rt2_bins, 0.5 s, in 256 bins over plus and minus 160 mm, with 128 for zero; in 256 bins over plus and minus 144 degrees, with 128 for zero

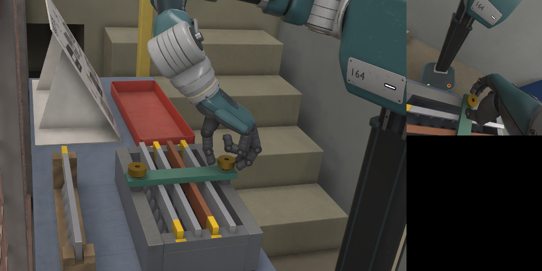R 422 -32 123, 0 -1 -100, -84 54 -1, 35, tips 15 22 125, 24 72 125, 6 72 126, -10 40 66, -22 39 59. Base. Camera 968 573 549, -57 -70 -43, -80 59 10

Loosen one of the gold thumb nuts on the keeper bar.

0 128 127 128 128 128 81 162 128 128 128 128 128 128 128 128 128 128 128 128 128 128 128 128 128 128
